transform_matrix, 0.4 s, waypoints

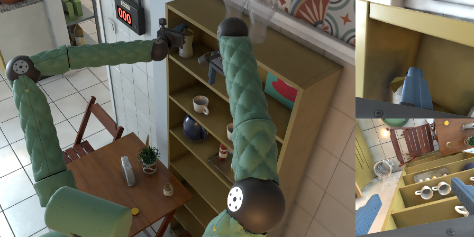R 631 117 1803, -2 3 -100, 3 100 3, 110. L 836 602 1748, 91 42 0, 42 -91 0, 0. Camera -52 -541 2543, 45 59 -68, 80 -60 1
right matrix: -0.999 0.034 -0.017 0.631 0.033 0.999 0.030 0.117 0.018 0.029 -0.999 1.803; gripper: 0.110
left matrix: 0.002 0.422 0.907 0.836 0.000 -0.907 0.422 0.602 1.000 -0.001 -0.001 1.748; gripper: 0.000

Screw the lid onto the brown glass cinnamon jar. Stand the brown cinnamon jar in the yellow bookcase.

right matrix: -0.977 0.200 -0.080 0.627 0.184 0.968 0.169 0.142 0.111 0.150 -0.982 1.724
left matrix: 0.002 0.423 0.906 0.766 0.000 -0.906 0.423 0.583 1.000 -0.001 -0.002 1.745
